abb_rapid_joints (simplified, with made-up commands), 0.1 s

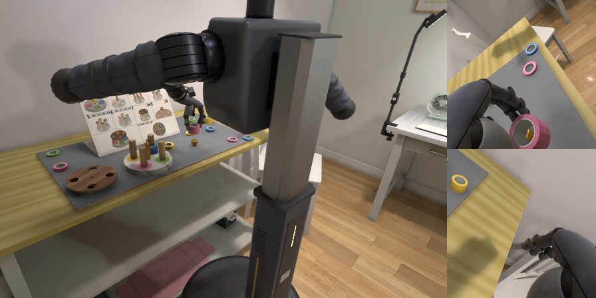R joints -22 44 50 126 62 -90 -3, 355 -480 210, 0 0 -100, 100 0 0, 96, tips 15 -12 123, 21 106 124, 4 106 125, -13 107 122, -28 104 102. L joints 70 38 -92 125 65 -50 6, 357 -5 136, 0 0 -100, -12 99 0, 41, tips 15 -18 124, 24 -74 125, 7 -74 125, -10 -42 57, -22 -42 52. Torso joints 765. Base. Camera -491 569 550, 67 -59 -45, -64 -77 4
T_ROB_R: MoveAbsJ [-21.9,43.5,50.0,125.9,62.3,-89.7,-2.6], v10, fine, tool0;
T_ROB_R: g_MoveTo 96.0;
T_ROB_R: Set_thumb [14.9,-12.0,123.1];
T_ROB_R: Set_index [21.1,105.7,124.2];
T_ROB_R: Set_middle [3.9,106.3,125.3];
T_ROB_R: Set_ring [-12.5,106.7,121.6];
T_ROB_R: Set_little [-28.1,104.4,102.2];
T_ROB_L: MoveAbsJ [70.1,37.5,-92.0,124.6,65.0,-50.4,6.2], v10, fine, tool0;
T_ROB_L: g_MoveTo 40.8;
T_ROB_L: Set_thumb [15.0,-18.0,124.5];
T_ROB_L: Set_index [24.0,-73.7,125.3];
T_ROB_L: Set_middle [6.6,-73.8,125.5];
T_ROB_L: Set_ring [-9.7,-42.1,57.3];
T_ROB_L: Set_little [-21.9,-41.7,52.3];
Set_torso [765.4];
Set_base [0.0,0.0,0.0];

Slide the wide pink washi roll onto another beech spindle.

T_ROB_L: MoveAbsJ [73.4,47.3,-92.2,126.1,81.9,-48.9,-16.2], v400, fine, tool0;
T_ROB_L: g_MoveTo 26.2;
T_ROB_L: Set_thumb [15.9,-25.6,123.4];
T_ROB_L: Set_index [23.5,-69.5,124.6];
T_ROB_L: Set_middle [6.5,-70.3,124.7];
T_ROB_L: Set_ring [-9.8,-41.4,57.8];
T_ROB_L: Set_little [-21.6,-41.7,52.2];
Set_base [-0.1,0.0,0.0];
